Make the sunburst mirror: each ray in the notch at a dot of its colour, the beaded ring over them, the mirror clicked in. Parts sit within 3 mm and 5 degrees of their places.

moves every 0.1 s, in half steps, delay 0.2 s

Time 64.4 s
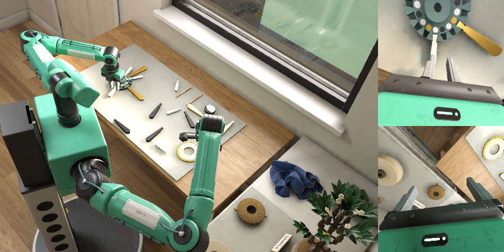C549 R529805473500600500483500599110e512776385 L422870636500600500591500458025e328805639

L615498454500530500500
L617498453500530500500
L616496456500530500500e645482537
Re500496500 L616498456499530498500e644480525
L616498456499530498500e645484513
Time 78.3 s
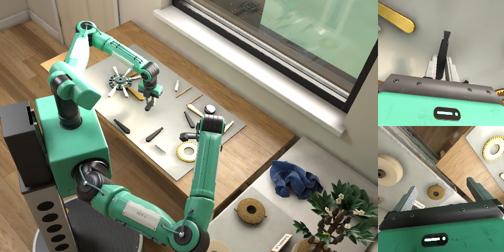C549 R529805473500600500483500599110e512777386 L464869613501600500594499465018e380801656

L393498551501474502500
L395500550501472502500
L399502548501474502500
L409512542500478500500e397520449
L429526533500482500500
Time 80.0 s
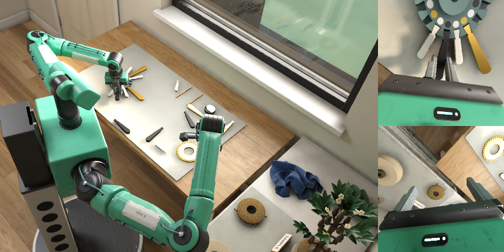C549 R529805473500600500483500599110e512777386 L424876633500600500600500501018e333807642

L499502498
L499506498500498500500
L498510501
L498510501
L499510498
L498510496
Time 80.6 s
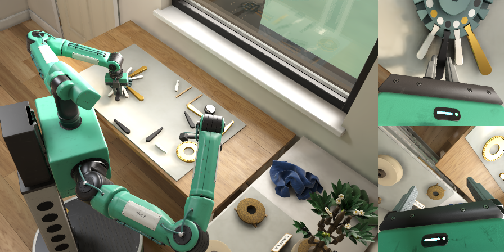C549 R529805473500600500483500599110e512777386 L424878633500600500600500502018e334807642

L499510498
L499508498
L499506498
hold
hold
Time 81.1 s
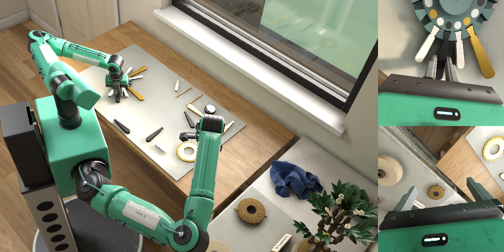C549 R529805473500600500483500599110e512777386 L424881633500600500600500502018e334807643

L497500499500500500511
hold
hold
L500498500
hold
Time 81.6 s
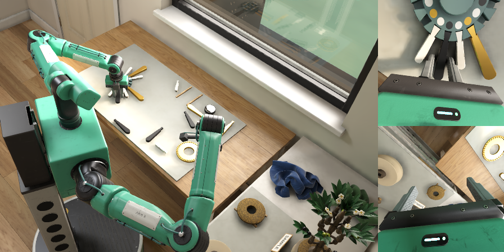C549 R529805473500600500483500599110e512777386 L424881633500600500600500501029e334807643

L499494498
L499490498
L499480498
L499470498
L507456486499504498500
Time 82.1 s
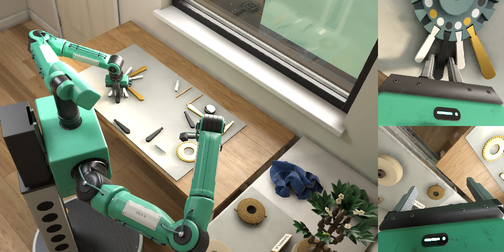C549 R529805473500600500483500599110e512777386 L424880633500600500600500502029e334807643

L518448472500508500500
L539456448500516500500
L559472426500524500500
L575488406500530500500
L583494394500534500500e648478555
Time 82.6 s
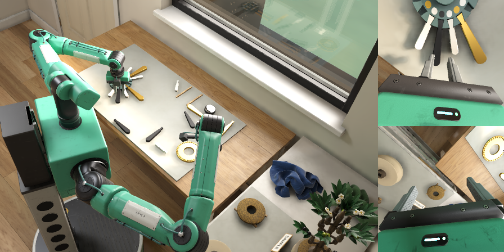C549 R529805473500600500483500599110e512777386 L430870626500600500600500493029e343806647

Re500494500 L586498386500534500500e670472546
L586498386500534500500e678472534
L587498388500536500500e689476514
L587498388499536498500e684480496
L584500392499534498500
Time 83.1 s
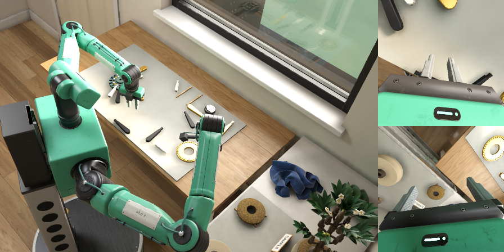C549 R529805473500600500483500599110e512777386 L452869598500600501593500464029e387800656

L582500392497532499500
L568510411498528501500
L553520431499522498500
L531524460499512498500e559506476
L514520481499506498500e529508487
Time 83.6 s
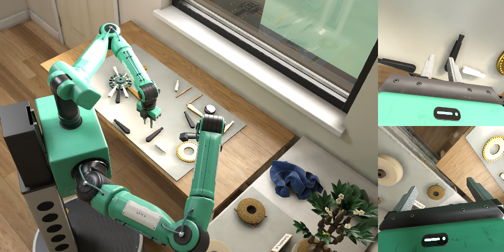C549 R530805473500600500483500599110e512777386 L472871572499600500579501439029e426799648

L502512495e509506496
hold
hold
hold
hold
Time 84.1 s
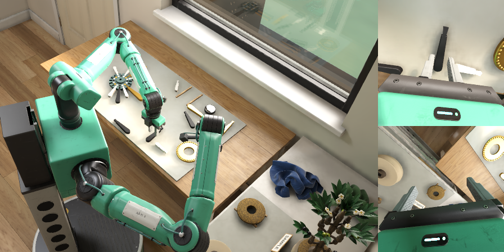C549 R529805473500600500483500599110e511777386 L475875568500600500576500436029e429800646

hold
L498500501
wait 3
L499506503
L500514504
L500524504
L499528503
L498522501
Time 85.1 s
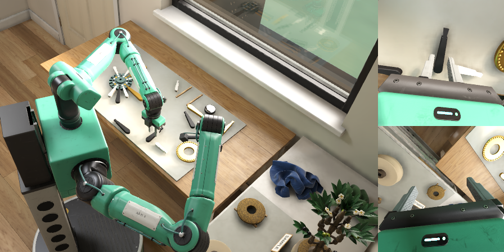C549 R529805473500600500483500599110e512777386 L475876568500600500576500436029e429801646

L498514501
hold
hold
hold
L497498499500500500483
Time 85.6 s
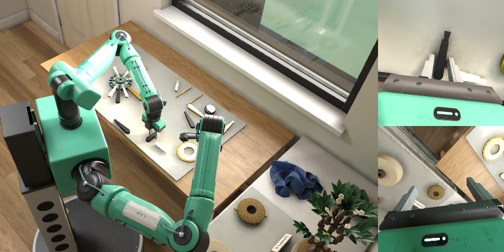C549 R529805473500600500483500599110e512777386 L475881569500600500577500436029e429804646

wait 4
L498498501500500500490
L498496501
L498494501
L497484499
L497474499
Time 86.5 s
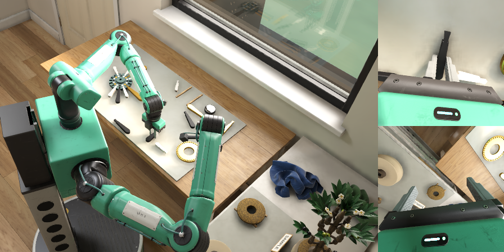C549 R529805473500600500483500599110e512777386 L475881569500600500577500436018e429803646

L497462508500496500500
L492452521500486500500
L486452543500468500500
L478466571500450500500e422484527
L473484593500434500500e399492533
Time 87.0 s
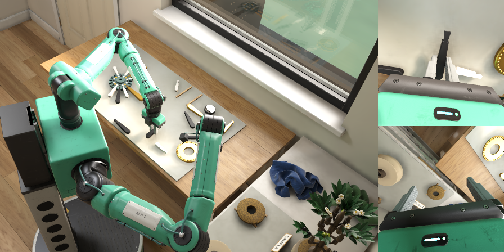C549 R530805473500600500483500599110e512777386 L474872572500600500581500441018e423799649

L468494608500424500500e386502530
L466498613500418500500e385508522
L467500615500418500500e387510516
Re503500503 L467498615500418500500
L467498615500416500500
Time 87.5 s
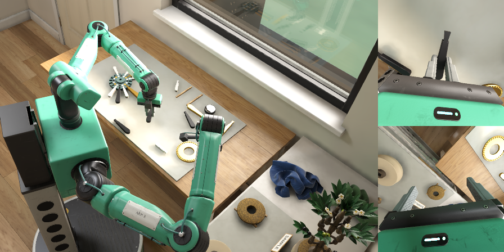C549 R529805473500600500483500599110e511777386 L468869597500600500600500501018e394799656

L467502615500416500500
L467496615500418500500e424502491
L464498614501418502500
L466498613503418501500
L468500612502420499500
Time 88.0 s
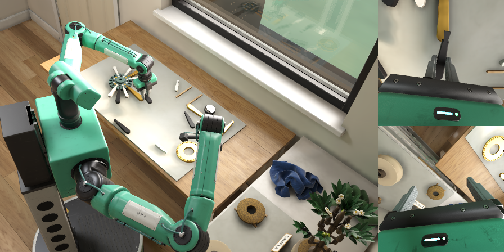C549 R529805473500600500483500599110e512777386 L460869625500600499577500564018e374802656

L469500609502422499500
L473510594500430500500
L478526575500444500500
L485532550502462499500
L491528526502480499500
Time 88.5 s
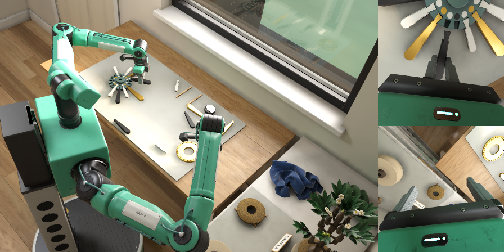C549 R529805473500600500483500599110e512777386 L452871655500600499511501599018e360804653

L497518508
hold
hold
hold
hold
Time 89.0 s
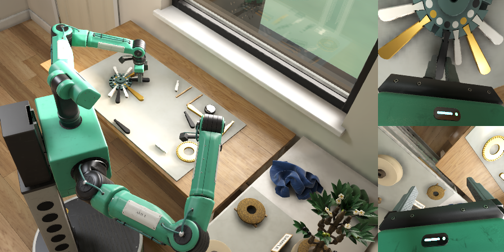C549 R529805473500600500483500599110e512777386 L451877661500600500498500600018e360804653

hold
L500496496
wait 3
L499500498
L498506496
L498508496
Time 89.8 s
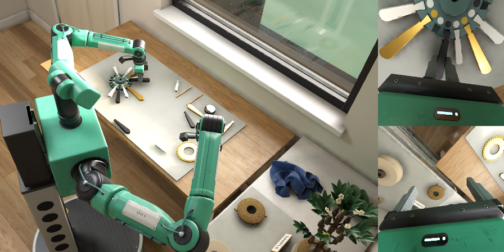C549 R529805473500600500483500599110e512777386 L451877660500600500498500600018e360804653

L499510498
L499508498
L499510498
L499508498
L499510498
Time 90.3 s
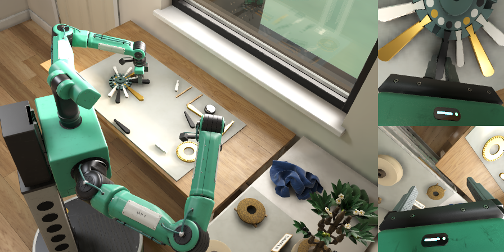C549 R529805473500600500483500599110e512777386 L451880660500600500498500600018e361804654

L499508498
hold
hold
hold
L497492499
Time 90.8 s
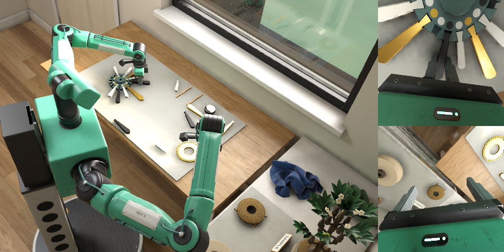C549 R529805473500600500483500599110e512777386 L451881660501600500498500600018e361805654

L497482499
L500476500
L499476498
L499484498
hold
hold
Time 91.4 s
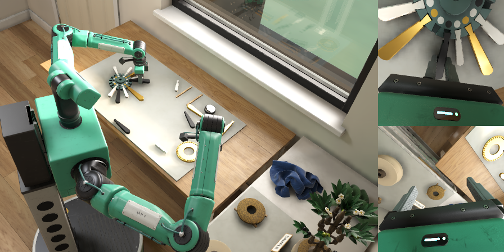C549 R529805473500600500483500599110e512777386 L451877660500600500498500600018e360804653

hold
L499500498499500498500
L497504497500500496500
L497508497499500494500
L497510497
L499510498
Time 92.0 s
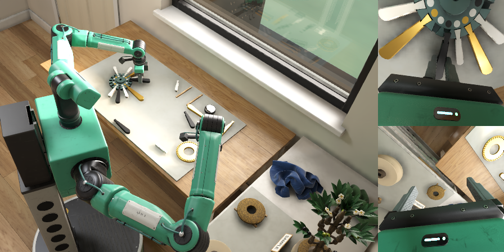C549 R529805473500600500483500599110e512777386 L451878660502600500498500600018e359804653

L499510498
L499510498
L499510498
L499508498
hold
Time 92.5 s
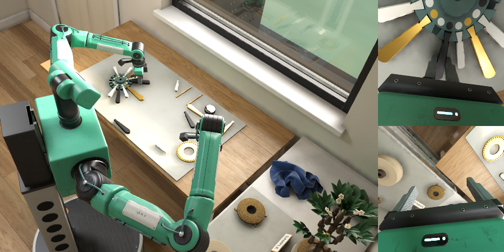C549 R529805473500600500483500599110e512777386 L451881660503600500498500600018e359805653

hold
L497500499500500500510
L497500499500500500507
hold
hold
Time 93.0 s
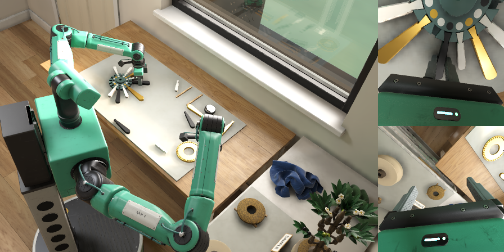C549 R529805473500600500483500599110e512777386 L451882660504600500498500600028e359805653

hold
L499496498
L499488498
L499474498
L499462494
L505450481500502500500
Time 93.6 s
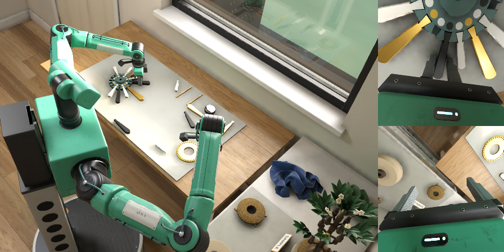C549 R529805473500600500483500599110e512777386 L451880660503600500498500600025e359805653

L511448460501508502500
L521458432503514501500
Re501502502 L527474407502520499500e534490509
L533490390500524500500
L537494379501524502500
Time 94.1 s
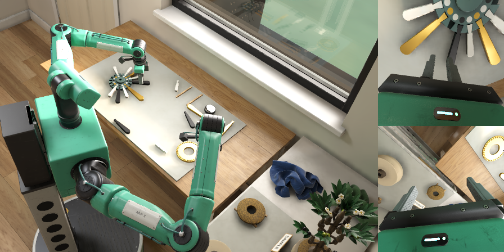C549 R529805473500600500483500599110e512777386 L454870650503600500505499600025e360804653

L536500373501526502500
L537500375500526500500
L537498375498526501500e595486509
L537498375498526501500e608482503
L537498375501526502500
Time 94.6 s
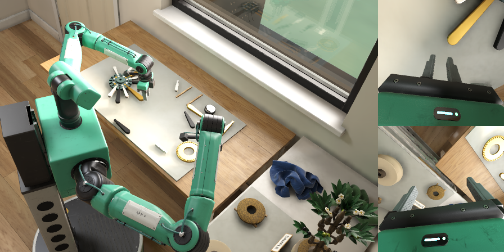C549 R529805473500600500483500599110e512777386 L463869618502600501528499596025e376802656

L537498375501526502500
L537498375498526501500
L537498375498528501500
L535498376500526500500e637494458
L536500377500526500500e634492448
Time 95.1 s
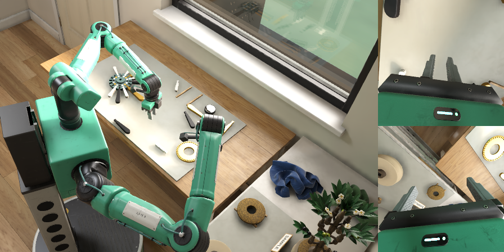C549 R529805473500600500483500599110e512778386 L474869583501600500552499585025e414798652

L537500379498526501500e629494440
L535504389498524501500
L526514410500518500500
L516526436500514500500
L509524466
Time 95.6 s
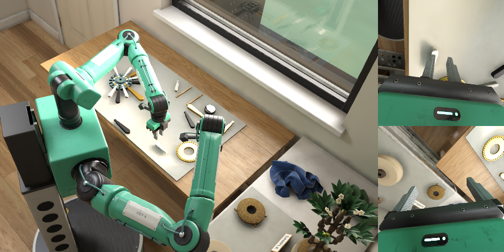C549 R530805473500600500483500599110e512777386 L482870555500600500568500573025e441797639

L503518486
L499508498
hold
hold
hold
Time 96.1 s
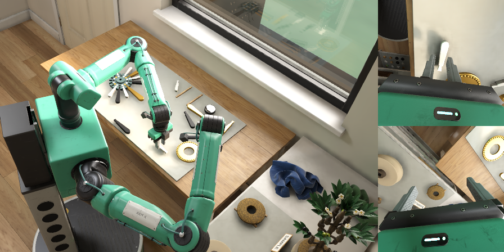C549 R529805473500600500483500599110e512777385 L484875549500600500571500570025e450801632

hold
hold
L497500503
hold
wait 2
L499506503500502500500
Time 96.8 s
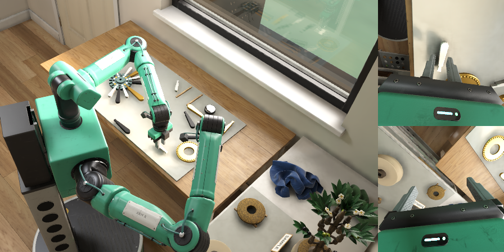C549 R530805473500600500483500599110e512777385 L484875549500600500571500570025e450801633

L500514504
L500522504
L500526504
L499522503
L498514501
L497506499
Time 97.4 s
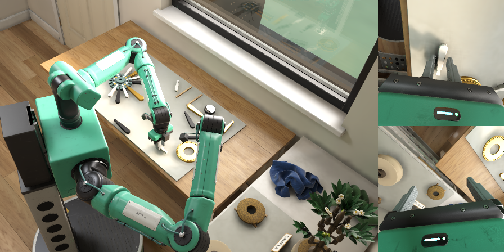C549 R530805473500600500483500599110e512777385 L484879550500600500572500570025e449804633

hold
hold
hold
L498500501500500500484
hold
hold
